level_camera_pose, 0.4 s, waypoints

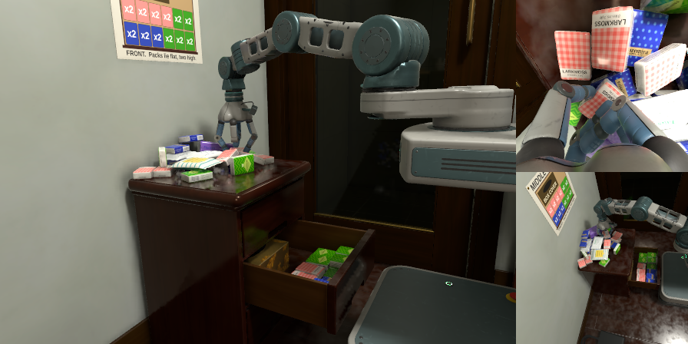R -78 193 1169, 0 100 2, -100 -1 8, 38, tips 0 -28 158, -23 0 97, 0 29 158, 15 0 129. Base. Camera 793, -1 23 97, 100 4 0
R481548542500600502400499508038t500500500i500500500m500500500r500500500 B500500500

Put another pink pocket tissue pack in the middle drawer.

R481545542500600502400499508023t500501500i499500501m500497499r503500498
